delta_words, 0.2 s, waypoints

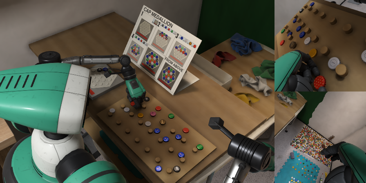R 297 689 410, 0 100 0, 82 0 57, 96, tips 15 -12 123, 21 106 124, 4 106 125, -13 107 122, -28 104 102. L -16 1048 978, -1 100 1, -50 -2 86, 13, tips 17 -27 106, 17 -65 108, 6 -44 72, -10 -40 64, -21 -39 58. Base. Camera 1914, 0 70 71, 100 0 0

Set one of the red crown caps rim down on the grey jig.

R right 0 L up 5 close 13t500498499i500504499m500500497r500500497l501500498 B500500500
